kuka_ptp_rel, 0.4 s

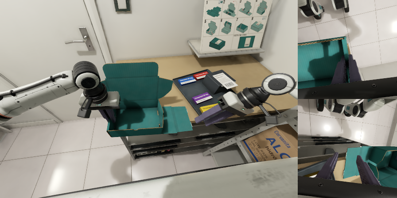R joints 40 89 -59 120 110 -58 24, 336 -279 900, 4 52 -85, 7 85 53, 56. L joints 68 35 -77 110 74 -96 68, 408 125 888, 0 0 -100, 7 100 0, 9. Torso joints 390. Base. Head -8 52. Camera 143 -11 1352, 61 -9 -79, -14 -99 0

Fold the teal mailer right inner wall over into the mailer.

R: PTP_REL {A1 -4.17, A2 0.24, A3 -3.48, A4 -5.44, A5 2.77, A6 4.48, A7 -9.99}
L: GRIP(0.0)
